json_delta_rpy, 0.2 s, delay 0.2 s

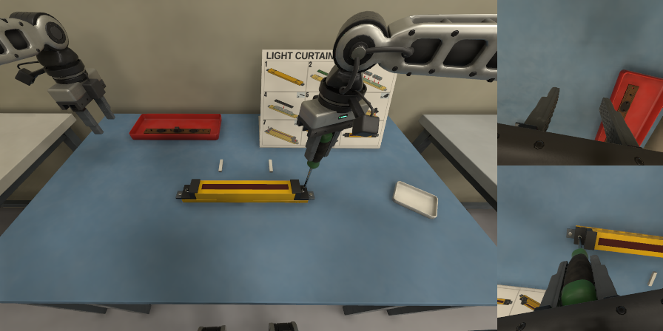R 407 -165 173, 0 0 -100, -31 95 0, 29. L 570 377 152, 1 0 -100, 100 -5 1, 57. Base. Head -2 49. Camera 118 -3 466, 66 -3 -75, -4 -100 0

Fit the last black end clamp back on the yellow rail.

{"right": {"position": {"x": 0.2, "y": -0.8, "z": -0.1}, "rotation": {"roll": 0.3, "pitch": -0.1, "yaw": -24.8}, "grip": 0.17}}
